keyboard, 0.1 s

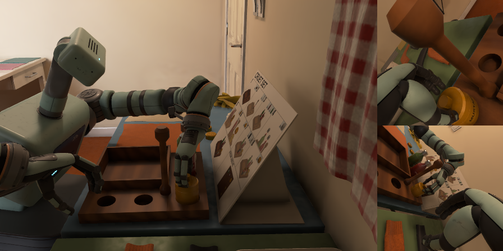R -188 310 461, 40 91 8, 63 -34 70, 40, tips 13 13 104, 18 66 105, 4 65 105. L -17 394 662, -1 100 0, 28 0 96, 38, tips 12 -13 105, 18 -64 105, 3 -64 105. Base. Camera 482, -1 37 93, 100 2 0

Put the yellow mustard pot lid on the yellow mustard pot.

R> x1 L> r1 x15 thumb 0 3 0 index 0 -2 0 middle 0 -3 0
